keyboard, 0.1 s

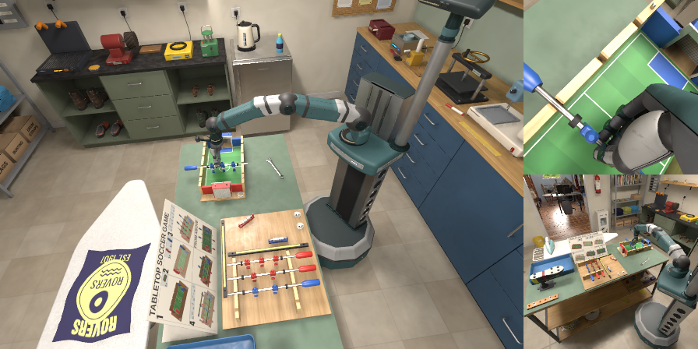R -281 983 978, 1 80 -60, -8 60 80, 3, tips 15 37 124, 21 56 125, 4 56 125. Base. Camera 1053, -3 74 68, 100 4 0

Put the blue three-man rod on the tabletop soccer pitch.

> z4 thumb 0 -3 0 index 0 2 0 middle 0 2 0
